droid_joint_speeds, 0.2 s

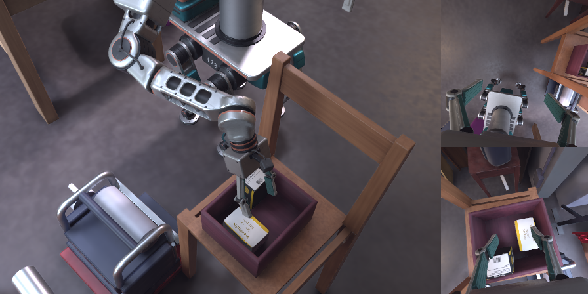R joints 30 52 -19 90 73 -89 36, 633 -547 710, 40 -6 -91, 2 -100 7, 83. L joints 117 8 -95 93 -105 105 -130, 495 -20 976, 0 0 -100, 0 -100 0, 144. Torso joints 217. Camera 965 -998 1765, -41 39 -83, 69 72 0

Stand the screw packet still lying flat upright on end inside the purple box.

[0.59, -0.40, -0.29, -1.00, -0.23, -0.12, -0.35, 0.42, 0.00, 0.00, 0.00, 0.00, 0.00, 0.00, 0.00, 0.00, 0.000]
